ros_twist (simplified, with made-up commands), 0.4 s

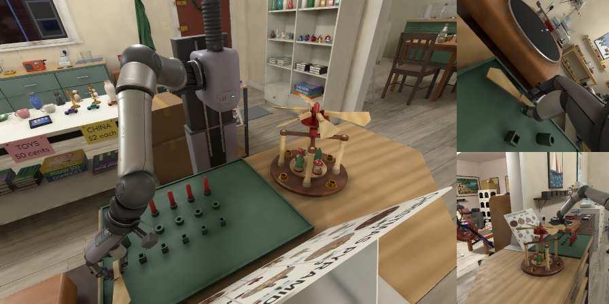R 520 -490 38, 0 0 -100, 0 -100 0, 10, tips 12 26 104, 20 48 106, 5 48 106, -8 34 56. Base. Camera 869 -360 485, -76 35 -54, 46 89 -7

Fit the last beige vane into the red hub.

twist: {linear: {x: 0.002, y: -0.003, z: 0.023}, angular: {x: 0.00, y: 0.12, z: 0.00}}
gripper: {position: 0.000}
thumb: {thumb_x: 0.002, thumb_y: 0.006, thumb_z: -0.002}
index: {index_x: -0.002, index_y: -0.001, index_z: -0.002}
middle: {middle_x: 0.000, middle_y: -0.006, middle_z: -0.002}
ring: {ring_x: 0.000, ring_y: 0.000, ring_z: -0.005}
cmd_vel: {linear: {x: 0.000, y: 0.000}, angular: {z: 0.000}}
